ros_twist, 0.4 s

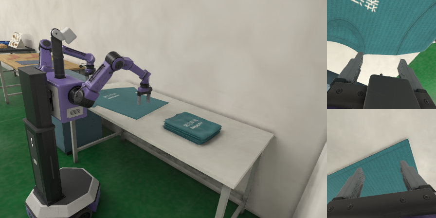R 531 -297 112, 0 0 -100, -99 11 0, 79. L 460 302 139, 0 0 -100, -94 -35 0, 79. Base. Camera -569 -1343 696, 73 56 -38, 64 -77 9

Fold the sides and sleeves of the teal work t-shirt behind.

right_twist: {linear: {x: 0.005, y: 0.008, z: -0.061}, angular: {x: -0.01, y: 0.00, z: 0.32}}
right_gripper: {position: 0.079}
left_twist: {linear: {x: -0.014, y: 0.032, z: -0.093}, angular: {x: 0.00, y: 0.00, z: -0.26}}
left_gripper: {position: 0.077}
cmd_vel: {linear: {x: 0.000, y: 0.000}, angular: {z: 0.000}}
